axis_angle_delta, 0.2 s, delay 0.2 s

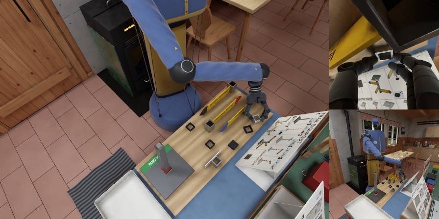R 697 318 796, 56 -2 -83, 21 97 12, 32, tips 0 -27 176, 15 31 178, -15 22 176. Base. Camera 1137 -293 1922, -52 8 -85, 30 95 -10

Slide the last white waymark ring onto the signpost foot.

position: 0.3 -1.2 5.0; rotation: 0.12 0.04 0.99 1.2; gripper: 1.7; thumb: 0.0 0.7 -0.2; index: 0.0 -1.2 -0.3; middle: 0.0 0.1 0.0
base: 0.0 0.0 0.0
